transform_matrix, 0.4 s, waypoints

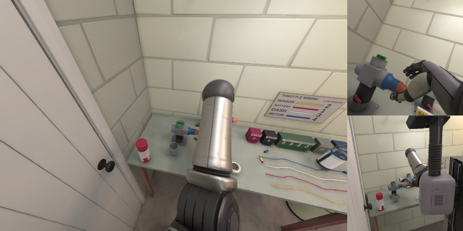R 232 -515 130, 74 -28 -61, 27 -70 66, 58, tips 12 4 105, 16 75 106, 3 74 106, -11 74 103. Base. Head -57 41. Camera 95 -73 643, 41 -63 -66, -84 -54 0
matrix: 0.611 0.273 0.743 0.232 0.653 -0.705 -0.278 -0.515 0.448 0.655 -0.608 0.130; gripper: 0.058; thumb: 0.012 0.004 0.105; index: 0.016 0.075 0.106; middle: 0.003 0.074 0.106; ring: -0.011 0.074 0.103
base: 0.000 0.000 0.000
head: -0.999 0.721

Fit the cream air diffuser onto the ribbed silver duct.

matrix: 0.534 0.679 0.504 0.156 0.815 -0.573 -0.092 -0.510 0.226 0.460 -0.859 0.134; gripper: 0.076; thumb: 0.012 -0.005 0.104; index: 0.017 0.084 0.105; middle: 0.003 0.083 0.105; ring: -0.010 0.084 0.102
